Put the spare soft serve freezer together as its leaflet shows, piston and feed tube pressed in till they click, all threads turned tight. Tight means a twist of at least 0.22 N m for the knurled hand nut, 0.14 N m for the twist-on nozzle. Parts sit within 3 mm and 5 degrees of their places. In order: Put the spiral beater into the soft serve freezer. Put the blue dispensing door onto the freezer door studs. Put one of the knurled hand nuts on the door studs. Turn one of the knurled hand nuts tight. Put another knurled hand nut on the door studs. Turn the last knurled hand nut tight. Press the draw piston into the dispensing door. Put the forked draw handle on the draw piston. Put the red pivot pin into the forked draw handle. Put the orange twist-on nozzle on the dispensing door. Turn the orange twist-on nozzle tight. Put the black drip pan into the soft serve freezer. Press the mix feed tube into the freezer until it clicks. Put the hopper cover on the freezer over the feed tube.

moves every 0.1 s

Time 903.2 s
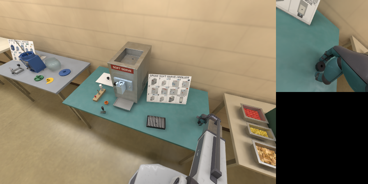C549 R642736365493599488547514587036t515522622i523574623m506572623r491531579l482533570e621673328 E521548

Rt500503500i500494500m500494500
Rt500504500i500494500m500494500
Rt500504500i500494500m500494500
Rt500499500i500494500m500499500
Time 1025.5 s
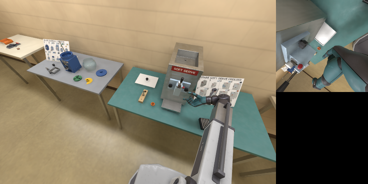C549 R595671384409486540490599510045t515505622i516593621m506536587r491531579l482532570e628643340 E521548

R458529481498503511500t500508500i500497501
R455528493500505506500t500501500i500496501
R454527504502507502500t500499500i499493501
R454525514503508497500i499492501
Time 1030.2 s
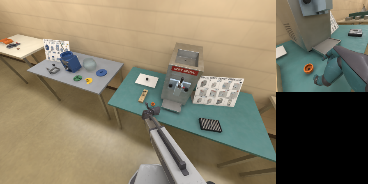C549 R541728399492570571599500511032t515512622i515583623m506536587r491531578l482532571e523683337 E521548

R498517531
R498519533
R499518528500501501500
R500515519
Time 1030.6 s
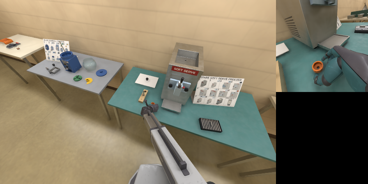C549 R540737412493571570599500510031t515513622i515582623m506536587r491531578l482532571e521690350 E521548

R500508510500500500500
hold
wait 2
Rt500501500i500497500
Rt500504500i500494500
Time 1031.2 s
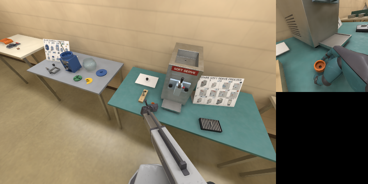C549 R540738414493571570599500510031t515513622i515582623m506536587r491531578l482532571e521692352 E521548

hold
Rt500503500i500495500
Rt500502500i500495500
hold
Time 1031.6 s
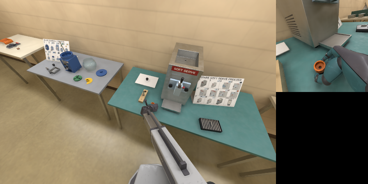C549 R540738414493571570599500510023t515517622i515575623m506536587r491531578l482532571e521692352 E521548

Rt500502500i500495500
Rt500503500i500496500
Rt500504500i500495500
Rt500506499i500494499m500500499l501500499
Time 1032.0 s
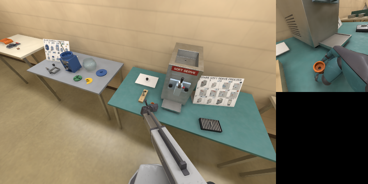C549 R540738414493571570599500510021t515518622i515571623m506536587r491531578l482532571e521692352 E521548

Rt501513497i502487498m500498496r500499496l501500497
Rt501519495i502482496l502499496
Rm500498496r500499496l502499496
Rt501519495i502480496m500498496r500499496l502500496
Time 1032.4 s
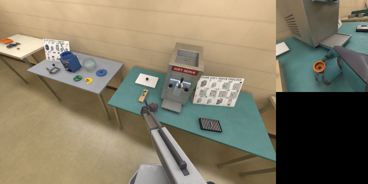C549 R540738414493571570599500510017t515520622i515570623m506534583r492530574l483531566e521692352 E521548

Rm500498496r500499496l501499496
Rm500499496r500499496l501499496
Rm500499496r500499496l501499496
R501498500m500499496r500499496
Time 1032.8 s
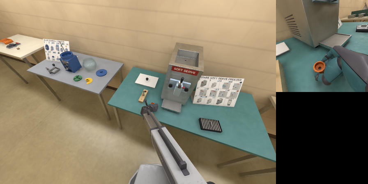C549 R540738414493571570599500510017t515520622i515570623m507533578r492529570l484530560e521692352 E521548

R501489500m500499496r500499496l500500498
R501477500m500499496r500499496
R502468501
R503463501m500500497r500500496l501501499
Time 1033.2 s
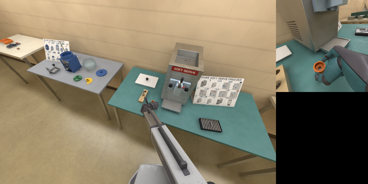C549 R540728414493571570599500510016t515520622i515570623m507532573r492528567l483530558e521685352 E521548

R505458502500501500500
R507453503500502500500
R510450502500502500500m500500497l500501500
R511449501500502500500
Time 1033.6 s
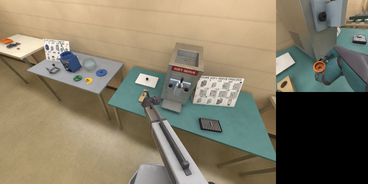C549 R543708414494571570600500508016t515520622i515570623m507532571r492528565l483531557e523668352 E521548

R511448500500503500500
R511448499501503500500
R511447498501503500500
R511447497
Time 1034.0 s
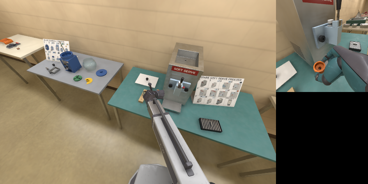C549 R547685414497571570600500504016t515520622i515570623m507532570r492528565l483531557e526649351 E521548

R511448496500502500500
R512448495500503500500
R512448495501504500500
R512448495501503500500
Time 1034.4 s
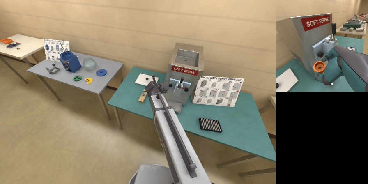C549 R552663411500571570600501500016t515520622i515570623m507532570r492528565l483531557e528631349 E521548

R512449495500503500500
R513449496500503499500
R514449498501504499500
R515449499501504500500
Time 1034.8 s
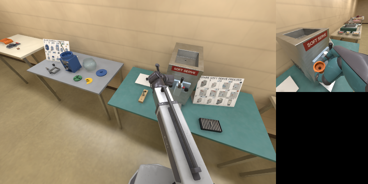C549 R557641410503571570600500495016t515520622i515570623m507532570r492528565l483531557e531613348 E521548

R517449503500504500500
R520451507500504500500
R523456516501505500500
R525462525501505500500
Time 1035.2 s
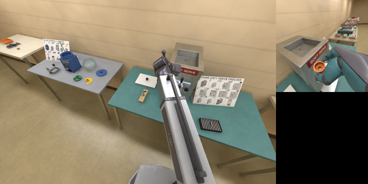C549 R565621414507571570599501489016t515520622i515570623m507532570r492528565l483531557e536595353 E521548

R526475535500505499500
R526487540500505499500
R521498537501504500500
R516502529501503500500
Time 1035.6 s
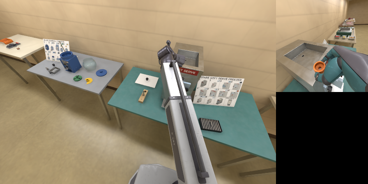C549 R574617429512571569598500483016t515520622i515570623m507532570r492528565l483531557e541589371 E521548

R509502515
R504501505
hold
hold
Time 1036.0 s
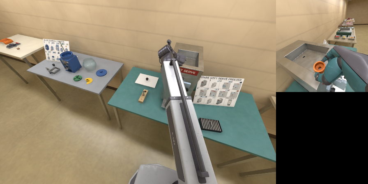C549 R576617432513571569598500482016t515520622i515570623m507532570r492528565l483531557e542589375 E521548

hold
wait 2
R503505500
R505511500
R505512500501500499500
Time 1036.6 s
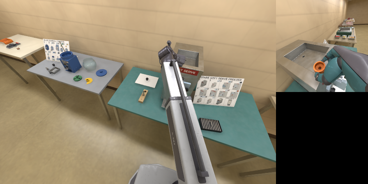C549 R576619432513571569598500482016t515520622i515570623m507532570r492528565l483531557e543591375 E521548

R504511500
R502509500
R502507501
R501504500
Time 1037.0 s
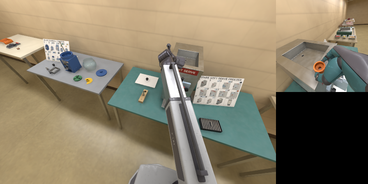C549 R577623432513570570598499482016t515520622i515570623m507532570r492528565l483531557e543595374 E521548

Rt500519495r500501498
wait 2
Rt500510498i502490498r500500499
Rt501500500i500499500r500499500
Rt500499500i500501500
hold
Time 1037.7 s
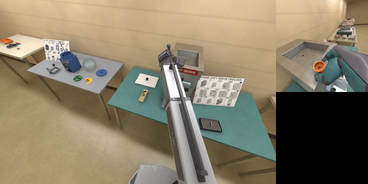C549 R577623432513570570598499482019t516518622i515572623m507532569r493528564l483531557e543595374 E521548

R502501501t500499500i499500500
Ri500501500
Rt499495500i500505500m500500501r500500501l500500501
Rt499492500i500510500m500501506r499500503l499501504
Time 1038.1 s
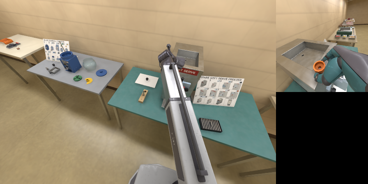C549 R577624432513570570598499482020t516517622i515573623m507532569r493528564l483531557e543596374 E521548

Ri500510500m500500509r499502507l500500506
Rt500497500m500502511r499501507l500500509
R501500500504500500500i500502500m500501506l500500506
R501501499511500498500t500502500m500501503r500501503l500501504
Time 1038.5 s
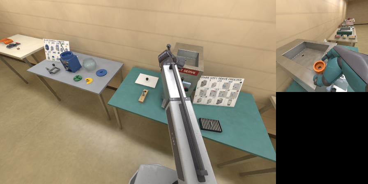C549 R577624432513569571598500482033t515510622i515583623m507533581r492529573l482531565e543596374 E521548

R500502498516500497500m500501503r500501503
R500503498518500497500r500501503l500501502
R500503499519501497500m499501503r500501503l500501502
R500503499519501497500m499501503l500500504
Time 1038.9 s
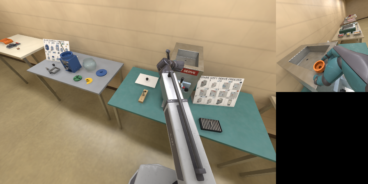C549 R576624432516549586598500481032t515512622i515583623m507534583r492531577l482532567e542606367 E521548

R500503499519500496500i500501500m500502503
R501503499519500496500t500505499i500496500l500500501
R501503499519500497500t500501500i500501500l500500501
R501504499518500497500t500503500i500498500
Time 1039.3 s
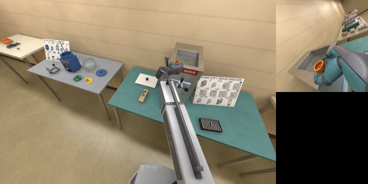C549 R576624432518523596598500481029t515515622i515581623m507536586r492531578l482532570e541617363 E521548

R501504500518500496500t500498500i500501500
R501503500519500496500
R501503500519500497500
R502504500519500497500
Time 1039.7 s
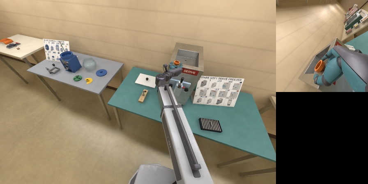C549 R576624432518499598598500482031t515513622i515582623m507536586r492531578l482532570e541629363 E521548

R502504501519501497500
R502503501518501497500
R501502501514500497500
hold
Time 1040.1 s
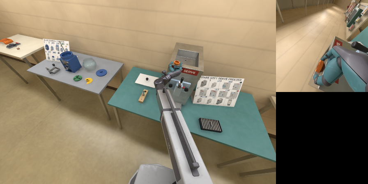C549 R576625432518471594598500481031t515513622i515582623m507536586r492531578l482532570e541639366 E521548

R502501500502500500500
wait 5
R501500501
Rt500501500i500501500
R501500501t500504500i500497500
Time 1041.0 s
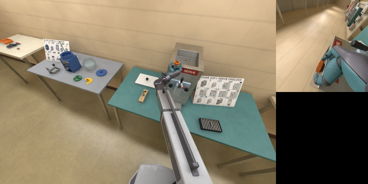C549 R576625432518469593598500481031t515513622i515583623m507536586r492531578l482532570e541640367 E521548

Ri500497500
Ri500497500
Ri500497500
Rt500501500i500497500
Rt500501500i500496500
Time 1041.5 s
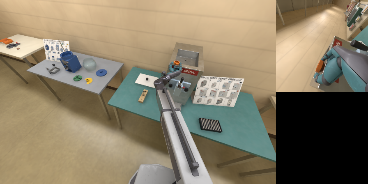C549 R576625432518469594598500481025t515517622i515578623m507536587r492531578l482532570e541640367 E521548

Rt500502500i500496500
Rt500502500i500495500
Rt500503500i500494500
Rt500503500i500494500
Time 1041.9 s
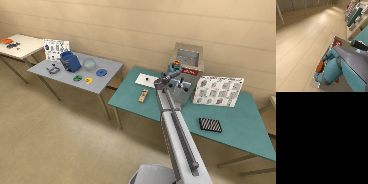C549 R576625432518469594598500481021t515519622i515573623m507536587r492531578l482532570e541640367 E521548

Rt500501500i500497500
Rt500507499i501492499m500499499r500500498l501500499
Rt501513497i502487498m500498496r500499496l501499496
Rt501517496i502484497l502499496
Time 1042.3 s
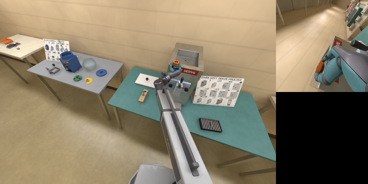C549 R576625432518469594598500481019t515519622i515570623m507535585r492531577l482532569e541640367 E521548

Rm500498496r500499496l502499496
Rt501517496i501484497m500498496r500499496l502500496
Ri502484497m500498496r500499496l501499496
Rt501512498i502489498m500499496r500499496l501499496
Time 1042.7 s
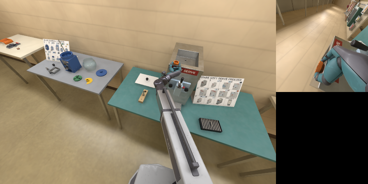C549 R576625432518469593598500481017t515520622i515570623m507533580r492530572l484531563e541640367 E521548

R501499499t500508499i501492499m500499496r500499496l500500497
R498494492m500499496r500499496
R495488483i500492499m500500497r500500496l500501499
R487487472501500501500m500500498
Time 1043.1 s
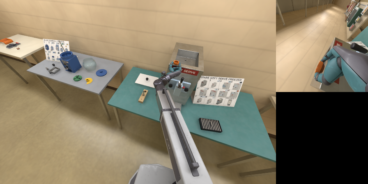C549 R574623428518469594598500481017t515519622i515571623m507532576r492529568l483531560e540638363 E521548

R480489465503500502500
R473487468507503504500t501509498i501491499m500500499r500501498
R470487474510506506500t501511498i501489499m500500498r500500497l501500500
R480503473509509507500t501512497i502488498m500500497l501500499
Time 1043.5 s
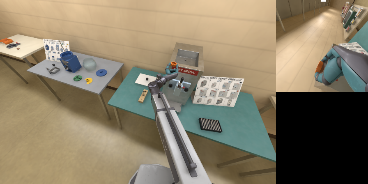C549 R565618417521464591598505479017t515519622i515571623m507532574r492529567l483531559e529634353 E521548

R494521468507512506500t501513497i502486498m500500497r499500496
R506533467504513505500t501515496i502485497l500500499
R512538468501514504500t501517496i502483497m500500498
R515540470499513503500r500500498
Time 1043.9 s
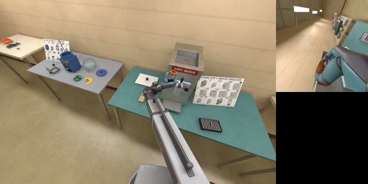C549 R564626403539460583592515464017t515520622i515570623m507532571r492529565l483531557e524643348 E521548

R516541471499513502500
R517542473498513501500t502516496
R517543475497512500500
R516544476497512500500
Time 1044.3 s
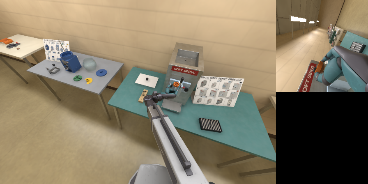C549 R571646389554463575583515447017t515520622i515570623m507532570r492529564l483531557e526656344 E521548

R516546478496512499500
R515548482495512499500
R513550487495511499500
R510552494495510499500
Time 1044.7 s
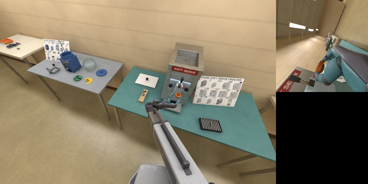C549 R577666380565466568574509433016t515520622i515570623m507532570r492529564l483531557e529673344 E521548

R508552501495508498500
R506552510495506498500
R503548517496504499500
R503541526496503500500
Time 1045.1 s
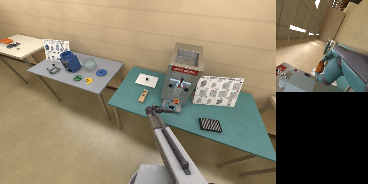C549 R579687383570467564568502427016t515520622i515570623m507532570r492529564l483531557e529693352 E521548

R505531532
R508516532498500501500
R509505527
R507500516
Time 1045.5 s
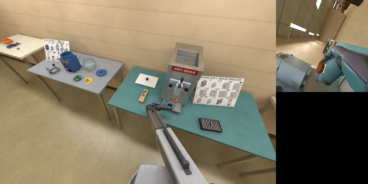C549 R581696396571469563567500426016t515520622i515570623m507532570r492529564l483531557e531701364 E521548

R503499506t500514497i502486497
Rt500509499i502491499
Rt499508499i501492499m500500501l501500502
Rt500508499m500500502r500501500
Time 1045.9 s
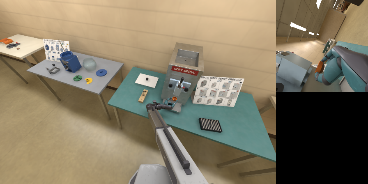C549 R582695397571469564567500426017t515519622i515570623m507532570r492529564l483531557e531701366 E521548

Rm500500503l501500503
Rr499500500
hold
hold
R505499509501500500500
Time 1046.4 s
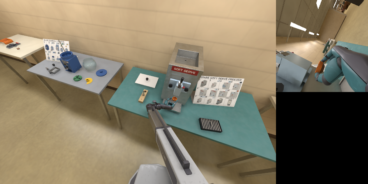C549 R582695397571469564567500426017t514519622i515571623m507532573r492529566l483531558e531701366 E521548

R509498518
R511498523502500500500
R510499522
R509498519501500500500
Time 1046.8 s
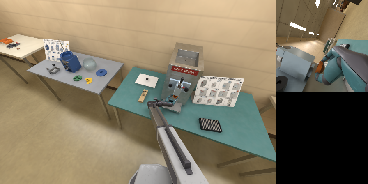C549 R585695406571468563567502426017t514519622i515571623m507532573r492529566l483531558e534701374 E521548

R507497516
R506497513
R505497510
R504496506
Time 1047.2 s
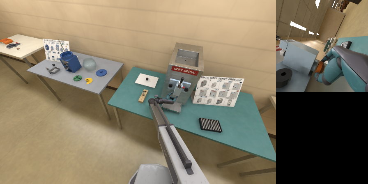C549 R588693411571467563567502426017t514519622i515571623m507532573r492529566l483531558e536700380 E521548

R502495503
R501494501t502508498i501492499m500501501r500500499l501500502
R501495500
R501497500
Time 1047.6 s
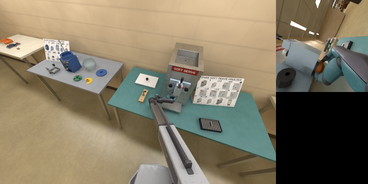C549 R588691412571468563567502426018t515519622i515571623m507533574r492529566l483531559e536698380 E521548

hold
hold
R501498500
R501497500
